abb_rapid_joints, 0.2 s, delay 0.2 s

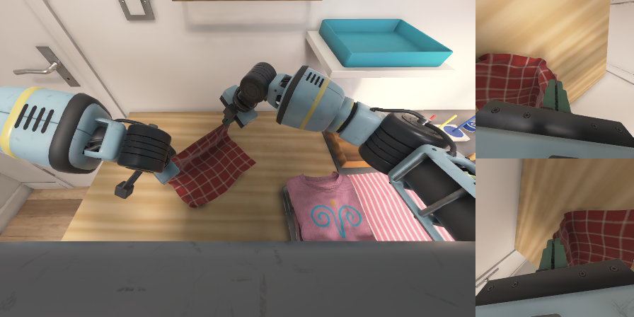R joints 98 14 -77 76 70 -64 -74, 615 37 125, 29 42 -86, -62 -59 -51, 2. L joints 127 39 -118 132 61 -88 52, 436 218 124, 41 30 -86, 59 63 50, 2. Torso joints 433. Base. Head 0 55. Camera 172 0 533, 57 0 -82, 0 -100 0
T_ROB_R: MoveAbsJ [98.2,13.7,-77.3,76.3,70.3,-64.0,-74.5], vmax, fine, tool0;
T_ROB_R: g_MoveTo 2.3;
T_ROB_L: MoveAbsJ [127.1,39.2,-118.0,131.9,60.9,-88.5,51.7], vmax, fine, tool0;
T_ROB_L: g_MoveTo 2.0;
Set_torso [433.2];
Set_base [0.0,0.0,0.0];
Set_head [0.0,54.9];

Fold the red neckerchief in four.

T_ROB_R: MoveAbsJ [94.2,22.9,-77.7,90.3,65.4,-61.2,-68.7], vmax, fine, tool0;
T_ROB_R: g_MoveTo 5.4;
T_ROB_L: MoveAbsJ [123.5,31.3,-118.5,134.7,58.8,-94.0,62.7], vmax, fine, tool0;
T_ROB_L: g_MoveTo 4.3;
Set_torso [434.4];
Set_base [-0.1,0.1,0.0];
